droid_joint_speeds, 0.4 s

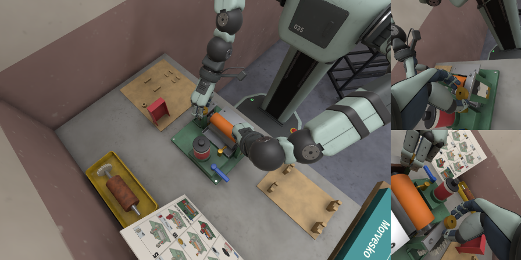R joints 139 8 31 109 25 4 -8, 542 -81 149, 0 -1 -100, 98 21 0, 36, tips 13 15 105, 20 63 106, 5 63 105, -8 34 52. L joints 118 11 24 64 -21 -72 -96, 539 87 150, 1 0 -100, 51 86 0, 36, tips 12 -15 105, 19 -64 106, 5 -63 105, -8 -34 52. Torso joints 694. Base. Camera 779 166 715, -26 -34 -90, -72 69 -5

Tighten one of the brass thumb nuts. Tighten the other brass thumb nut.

[-0.27, 0.37, -0.26, -0.54, -1.10, -1.15, -2.14, 0.56, 0.000, 0.000, 0.000, 0.000, 0.000, 0.000, 0.000, 0.000, 0.000, 0.000, -0.002, 0.003, 0.54, 0.37, 0.08, 1.21, 0.78, 1.77, 1.09, 0.56, 0.000, 0.000, 0.000, 0.000, 0.000, 0.000, 0.000, 0.000, 0.000, 0.000, 0.000, 0.000, -0.001, 0.000, 0.000, 0.000]
